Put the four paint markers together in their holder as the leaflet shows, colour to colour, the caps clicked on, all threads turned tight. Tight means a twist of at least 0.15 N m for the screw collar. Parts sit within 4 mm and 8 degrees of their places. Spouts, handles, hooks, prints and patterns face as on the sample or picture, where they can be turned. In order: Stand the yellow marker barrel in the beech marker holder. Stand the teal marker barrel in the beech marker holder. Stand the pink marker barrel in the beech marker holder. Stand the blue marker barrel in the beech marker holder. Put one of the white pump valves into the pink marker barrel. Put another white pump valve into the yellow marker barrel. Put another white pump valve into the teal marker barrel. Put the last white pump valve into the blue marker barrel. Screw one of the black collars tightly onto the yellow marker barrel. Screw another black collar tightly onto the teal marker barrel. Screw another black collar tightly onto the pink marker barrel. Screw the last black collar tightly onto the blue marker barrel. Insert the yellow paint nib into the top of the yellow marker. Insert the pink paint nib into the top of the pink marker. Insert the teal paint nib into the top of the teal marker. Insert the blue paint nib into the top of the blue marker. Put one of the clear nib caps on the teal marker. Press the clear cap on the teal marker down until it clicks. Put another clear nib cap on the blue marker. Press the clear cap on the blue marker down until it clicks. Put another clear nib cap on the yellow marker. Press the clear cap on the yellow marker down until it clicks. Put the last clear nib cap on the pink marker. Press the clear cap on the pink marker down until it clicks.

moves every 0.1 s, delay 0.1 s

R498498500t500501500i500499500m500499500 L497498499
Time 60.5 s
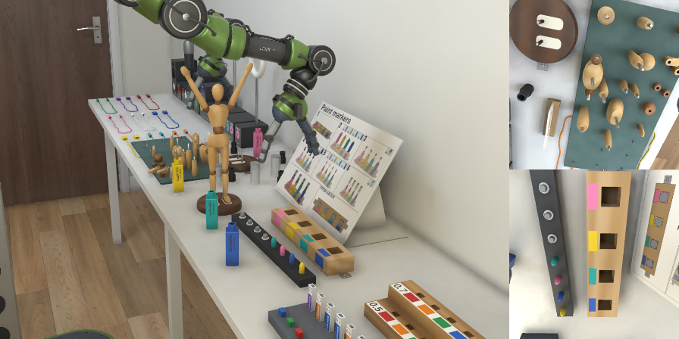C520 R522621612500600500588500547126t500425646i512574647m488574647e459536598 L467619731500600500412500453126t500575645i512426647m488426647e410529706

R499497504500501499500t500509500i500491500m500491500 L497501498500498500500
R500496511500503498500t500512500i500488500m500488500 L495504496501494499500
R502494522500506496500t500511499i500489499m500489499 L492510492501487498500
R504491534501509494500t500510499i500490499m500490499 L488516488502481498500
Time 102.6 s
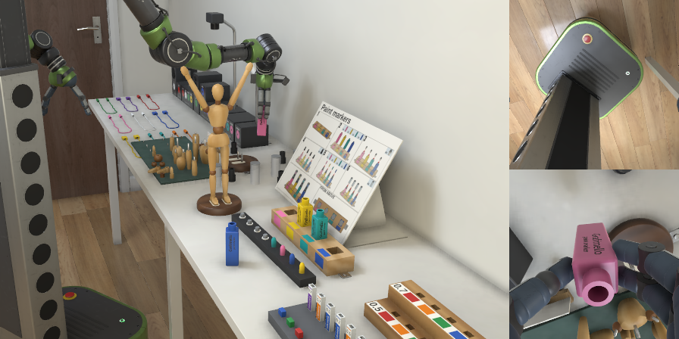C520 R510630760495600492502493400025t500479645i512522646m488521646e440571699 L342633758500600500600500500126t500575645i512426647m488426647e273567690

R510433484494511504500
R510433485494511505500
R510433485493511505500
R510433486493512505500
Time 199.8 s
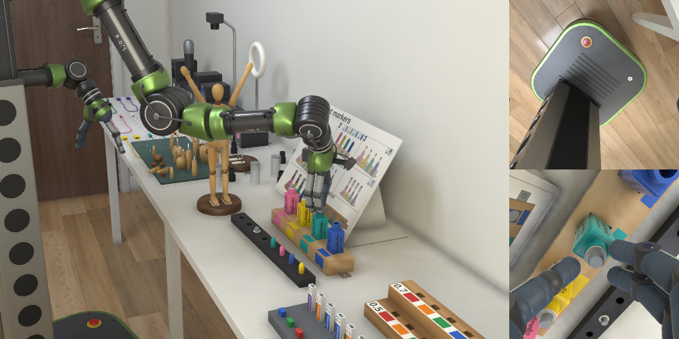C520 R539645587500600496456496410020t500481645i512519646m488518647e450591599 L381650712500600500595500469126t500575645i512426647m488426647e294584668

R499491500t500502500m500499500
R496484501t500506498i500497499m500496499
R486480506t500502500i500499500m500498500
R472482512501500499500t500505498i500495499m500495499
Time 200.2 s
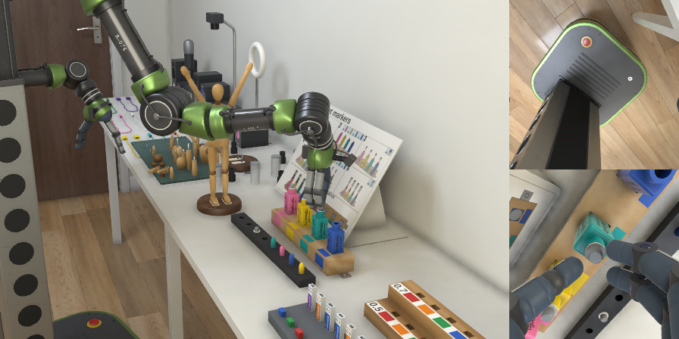C520 R539641587500600496456496410015t500484645i512517646m488515646e449592600 L381650712499600500595501469126t500575645i512426647m488426647e294584668

R457490518502500499500t500498501i500500501m500501501
R447499523502500500500
R442509525502499501500
R441517526502500501500m500501500
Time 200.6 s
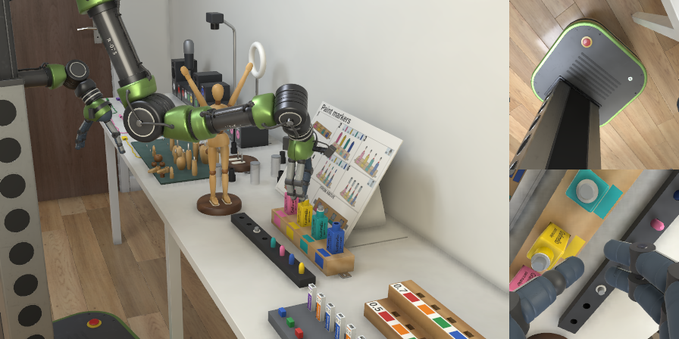C520 R526639592501600497456498410016t500483645i512516647m488516647e439596603 L381650712499600500595501469126t500575645i512426647m488426647e294584668

R442524526502500501500
R446529524
R456532520
R467533515501500500500
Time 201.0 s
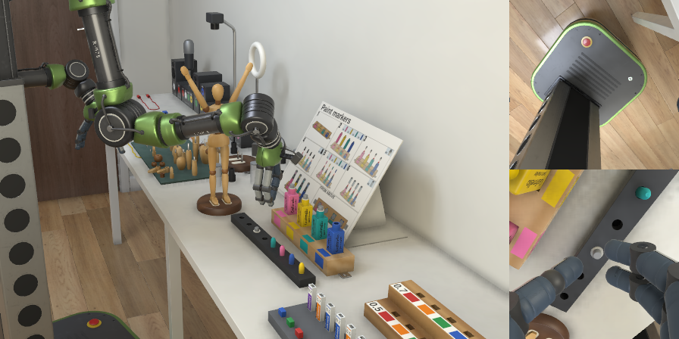C520 R508647601500600499456499410017t500483645i512516647m488516647e421601609 L380650712500600500595500469126t500575645i512426647m488426647e294584668

R480530509
R490524504
R496515502
hold
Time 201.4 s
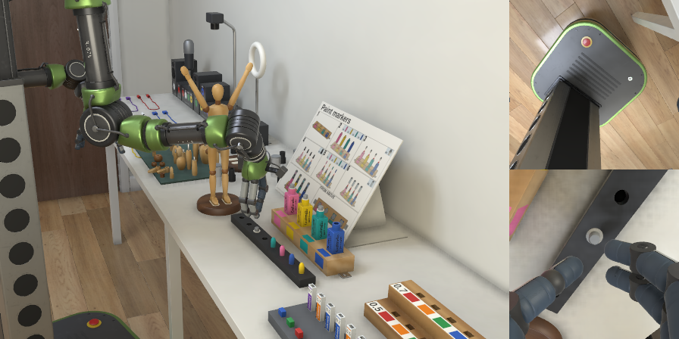C520 R502656604500600500456500410017t500483645i512516647m488516647e411602612 L380650712500600500595500469126t500575645i512426647m488426647e294584668

R499502500
hold
R499500500
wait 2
R500503500
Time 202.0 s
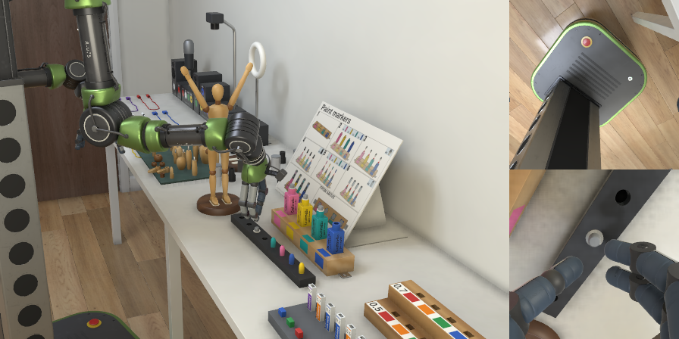C520 R501658604500600500456500410017t500483645i512516647m488516647e411602612 L380650712500600500595500469126t500575645i512426647m488426647e294584668

R500506500
R500508500
R500509500
R500511500
